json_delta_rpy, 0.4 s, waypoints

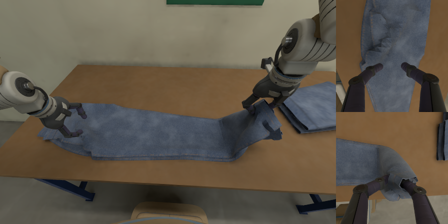R 408 -260 997, 21 -14 -97, 0 -99 14, 2, tips 0 -12 144, 0 7 144. L 377 334 921, 34 0 -94, 94 0 34, 39, tips 0 28 146, 0 -27 147. Base. Head 3 49. Camera 103 4 1319, 66 4 -75, 6 -100 0

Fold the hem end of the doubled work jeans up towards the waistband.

{"right": {"position": {"x": -0.1, "y": 0.2, "z": 0.5}, "rotation": {"roll": -0.2, "pitch": 0.0, "yaw": 0.0}, "grip": 0.00, "thumb": {"thumb_x": 0.0, "thumb_y": 29.5, "thumb_z": -18.7}, "index": {"index_x": 0.0, "index_y": -39.1, "index_z": -29.9}}, "left": {"position": {"x": -0.1, "y": -0.1, "z": 0.0}, "thumb": {"thumb_x": 0.0, "thumb_y": -0.7, "thumb_z": 0.0}, "index": {"index_x": 0.0, "index_y": -0.1, "index_z": -0.1}}, "base": {"forward": -0.1, "left": 55.7, "turn_left": 0.0}}
